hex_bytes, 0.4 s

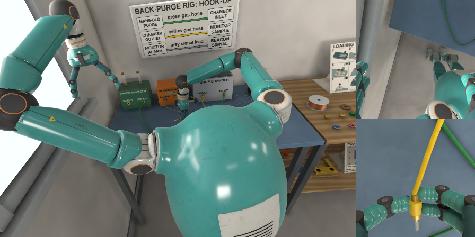R -42 665 828, -8 100 -1, 24 1 -97, 7, tips 0 -14 128, 12 9 129, -12 12 130. L -323 297 589, 0 100 0, 96 0 29, 126, tips 0 75 145, 12 -74 147, -12 -74 147. Base. Camera 723, -6 62 78, 99 10 0

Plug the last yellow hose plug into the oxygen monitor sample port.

8018017DD800800800FFF800800800800800800800800800800800800800800800000800800800800800800800800800800800800
